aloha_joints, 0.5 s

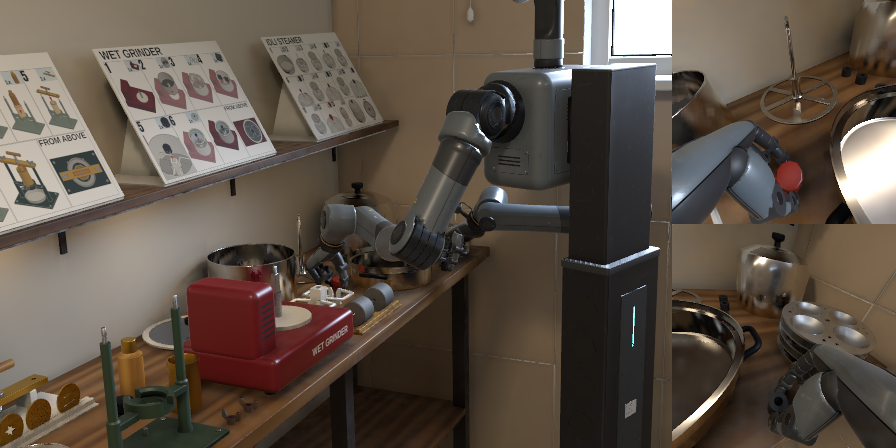R joints -19 13 -33 114 -20 -57 73, 445 -116 816, 14 37 -92, 88 -47 -6, 10, tips 16 26 124, 25 60 125, 6 44 68, -13 41 60. L joints 0 36 -23 107 26 -58 52, 522 223 823, -8 -39 -92, -96 -22 17, 15, tips 15 -23 123, 25 -64 125, 6 -45 63, -14 -43 57. Torso joints 730. Base. Camera -1095 1672 1473, 72 -65 -22, -68 -74 -4
[-0.007, 0.622, -0.407, 1.861, 0.452, -1.008, 0.904, 0.16, 0.015, -0.023, 0.123, 0.025, -0.064, 0.125, 0.006, -0.045, 0.063, -0.014, -0.043, 0.057, -0.330, 0.228, -0.575, 1.981, -0.351, -0.989, 1.266, 0.10, 0.016, 0.026, 0.124, 0.025, 0.060, 0.125, 0.006, 0.044, 0.068, -0.013, 0.041, 0.060, 0.730, 0.000, 0.000, 0.000]

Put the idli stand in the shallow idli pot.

[-0.007, 0.620, -0.408, 1.855, 0.449, -1.002, 0.903, 0.00, 0.017, -0.031, 0.122, 0.025, -0.056, 0.123, 0.006, -0.045, 0.063, -0.013, -0.042, 0.057, -0.331, 0.228, -0.574, 1.977, -0.352, -0.984, 1.266, 0.00, 0.017, 0.032, 0.123, 0.025, 0.054, 0.123, 0.006, 0.044, 0.067, -0.013, 0.041, 0.060, 0.730, 0.000, 0.000, 0.000]
